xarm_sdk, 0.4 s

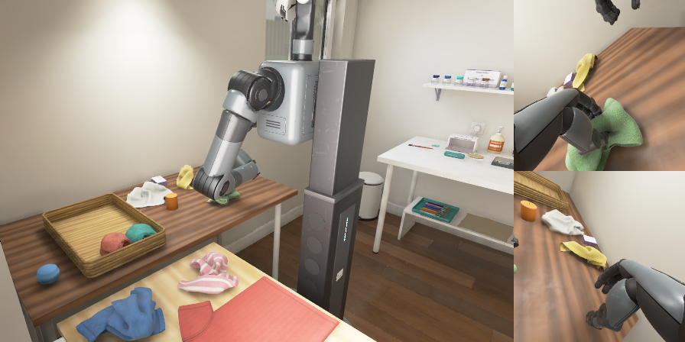R 565 -170 872, 0 1 -100, 79 61 1, 44, tips 17 17 124, 26 77 125, 6 77 124, -15 78 121. L 407 21 767, 2 0 -100, -100 -5 -2, 22, tips 17 -31 123, 26 -69 124, 6 -69 124, -14 -66 121. Base. Camera -560 910 1378, 61 -70 -36, -75 -66 2
right.set_servo_cartesian([565.2, -170.0, 872.2, 179.7, -0.5, 127.5])
right.set_gripper_position(387)
right.move_thumb(16.7, 16.6, 123.7)
right.move_index(26.3, 76.8, 124.7)
right.move_middle(5.6, 76.8, 124.3)
right.move_ring(-15.3, 77.6, 120.8)
left.set_servo_cartesian([407.0, 20.6, 767.1, -178.6, -0.2, -87.0])
left.set_gripper_position(190)
left.move_thumb(17.2, -31.3, 122.7)
left.move_index(25.6, -69.2, 124.4)
left.move_middle(5.6, -69.4, 123.9)
left.move_ring(-14.3, -66.2, 121.0)
base.move(0.0, 0.0, 0.0)

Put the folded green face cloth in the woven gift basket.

right.set_servo_cartesian([565.6, -170.2, 871.8, 179.7, -0.5, 127.5])
right.move_thumb(16.0, 16.4, 123.7)
right.move_index(26.5, 76.9, 124.7)
right.move_ring(-15.4, 77.4, 120.8)
left.set_servo_cartesian([405.2, 20.5, 774.6, -179.0, -0.2, -87.0])
left.set_gripper_position(50)
left.move_thumb(18.2, -41.2, 119.8)
left.move_index(25.1, -62.8, 123.3)
left.move_middle(5.6, -65.6, 123.5)
left.move_ring(-14.3, -63.5, 121.3)
